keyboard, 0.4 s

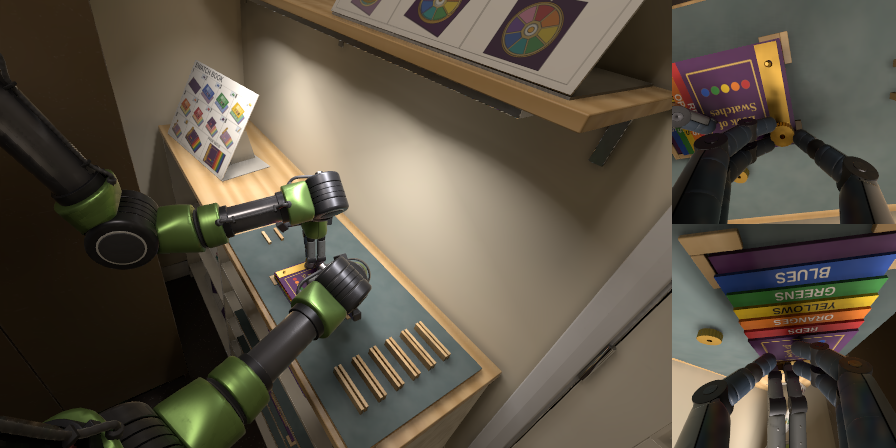R 35 591 553, -36 74 57, -85 0 -53, 15, tips 0 -16 145, 12 16 146, -12 16 147. L 5 595 627, 1 100 -2, -28 2 96, 17, tips 0 18 145, 12 -16 146, -12 -16 146. Camera 1527, 7 61 79, 99 -11 0

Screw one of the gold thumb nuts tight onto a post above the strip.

L> d1 s1 e47 x16 thumb 0 1 1 index 0 -1 0
